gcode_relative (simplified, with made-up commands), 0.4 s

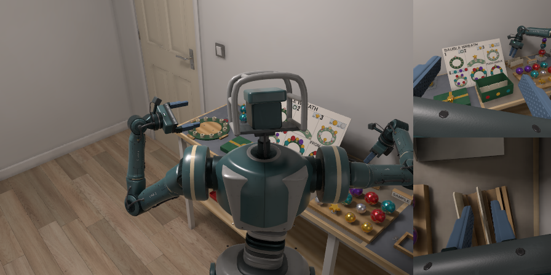R 506 -486 921, 24 34 -91, 82 -57 0, 26. L 324 264 1254, 51 -86 -7, -83 -46 -32, 110. Base. Camera -902 45 1915, 84 11 -53, 10 -99 -6

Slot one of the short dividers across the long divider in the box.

T1 G91 G1 X-2.8 Y1.5 Z-34.6
